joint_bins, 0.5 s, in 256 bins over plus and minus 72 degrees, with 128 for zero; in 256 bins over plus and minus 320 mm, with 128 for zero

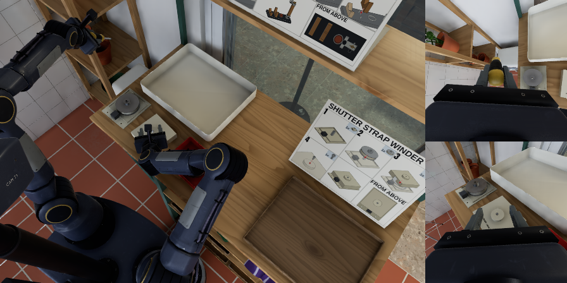R joints -11 67 36 112 25 -47 114, 458 188 118, 62 60 -50, 70 -72 0, 60. L joints -23 13 -45 86 -20 33 146, 561 461 366, 63 33 -71, -16 -83 -53, 28. Torso joints 572. Base. Camera 72 -339 1157, 40 25 -88, 53 -85 0

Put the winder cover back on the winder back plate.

129 146 124 112 115 129 129 140 128 128 128 128 128 128 128 0 128 128 128 128
